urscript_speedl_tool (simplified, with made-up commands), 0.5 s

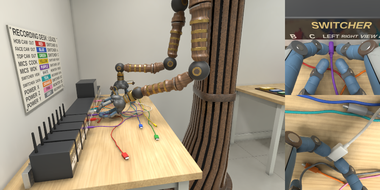R -193 410 1431, 0 100 0, -50 0 -87, 17, tips 0 -18 162, 127 0 171, 0 18 162, -126 0 172. L -291 381 1058, -91 40 -14, -39 -65 66, 26, tips 0 23 179, 23 0 179, 0 -23 178, -22 0 179. Base. Camera 436, -1 25 97, 100 3 0

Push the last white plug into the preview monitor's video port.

right: speedl(in_tool([0.000, 0.001, -0.030, 0.00, -0.01, 0.00]), a=5)
right: rq_move(253)
right: set_thumb([0.000, 0.000, 0.000])
right: set_index([-0.014, -0.001, 0.008])
right: set_middle([0.000, 0.000, 0.000])
right: set_ring([0.013, 0.000, 0.005])
left: speedl(in_tool([0.000, 0.000, 0.000, 0.00, 0.00, 0.00]), a=5)
left: rq_move(221)
left: set_thumb([0.000, 0.000, 0.000])
left: set_index([0.000, 0.000, 0.000])
left: set_middle([0.000, 0.000, 0.000])
left: set_ring([0.000, 0.000, 0.000])
set_base([0.000, 0.000, 0.000])
